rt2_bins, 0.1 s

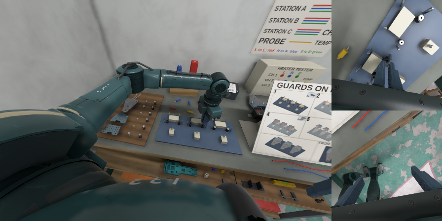R 346 -320 109, 0 0 -100, 0 -100 0, 110. L 503 53 55, 2 0 -100, -74 -67 -1, 9. Base. Head 29 43. Camera 101 41 459, 64 36 -68, 49 -87 0

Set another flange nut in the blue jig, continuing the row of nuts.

0 128 128 128 128 128 128 0 128 128 124 128 128 128 241 128 128 128 128 128
